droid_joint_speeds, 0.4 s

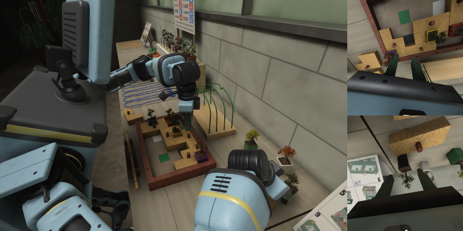R joints 130 61 -99 101 -112 57 -136, 648 -353 107, 64 4 -77, -6 100 1, 64. L joints 135 2 -84 78 103 -99 51, 486 -57 178, 0 0 -100, 45 89 -1, 34. Torso joints 355. Base. Camera 293 -581 601, 21 80 -56, 95 -31 -8

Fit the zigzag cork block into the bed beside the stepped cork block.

[0.00, 0.00, 0.00, 0.00, 0.00, 0.00, 0.00, 0.42, 0.03, 0.52, 0.01, 0.14, 0.02, -0.10, -0.25, 0.69, 0.000, 0.000, 0.000, 0.000]
